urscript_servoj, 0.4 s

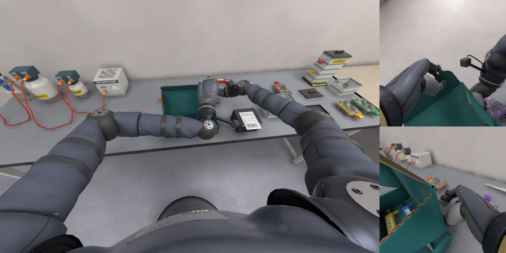R joints 59 44 -69 67 124 -44 -17, 633 -180 78, -18 65 -73, 92 37 10, 25, tips 15 27 124, 24 67 125, 6 67 125, -10 40 66, -22 39 59. L joints 73 -2 -100 96 -29 -86 94, 559 -180 243, 87 -19 -45, -41 19 -89, 0, tips 16 -46 120, 23 -59 125, 4 -55 124, -9 -40 60, -21 -40 55. Torso joints 662. Base. Camera 120 -12 584, 58 -10 -81, -18 -98 0
servoj([1.0277, 0.7761, -1.2024, 1.1670, 2.1716, -0.7680, -0.2952]) # right
rq_move(188) # right
set_thumb([0.015, 0.027, 0.124]) # right
set_index([0.024, 0.067, 0.125]) # right
set_middle([0.006, 0.067, 0.125]) # right
set_ring([-0.010, 0.040, 0.066]) # right
set_little([-0.022, 0.039, 0.059]) # right
servoj([1.2815, -0.0281, -1.7485, 1.6678, -0.4985, -1.4949, 1.6371]) # left
rq_move(255) # left
set_thumb([0.016, -0.046, 0.120]) # left
set_index([0.023, -0.059, 0.125]) # left
set_middle([0.004, -0.055, 0.124]) # left
set_ring([-0.009, -0.040, 0.060]) # left
set_little([-0.021, -0.040, 0.055]) # left
set_torso([0.662])
set_base([0.000, 0.000, 0.0000])

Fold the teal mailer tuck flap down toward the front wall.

servoj([1.0277, 0.7737, -1.2013, 1.1609, 2.1734, -0.7703, -0.2978]) # right
rq_move(184) # right
set_thumb([0.015, 0.025, 0.125]) # right
set_index([0.024, 0.068, 0.125]) # right
set_middle([0.006, 0.068, 0.125]) # right
set_little([-0.021, 0.039, 0.059]) # right
servoj([1.1936, -0.0281, -1.7498, 1.6609, -0.5725, -1.4950, 1.6162]) # left
set_thumb([0.018, -0.058, 0.114]) # left
set_index([0.021, -0.047, 0.121]) # left
set_middle([0.005, -0.044, 0.119]) # left
set_ring([-0.010, -0.041, 0.057]) # left
set_little([-0.021, -0.041, 0.052]) # left
set_base([0.000, 0.000, -0.0003])
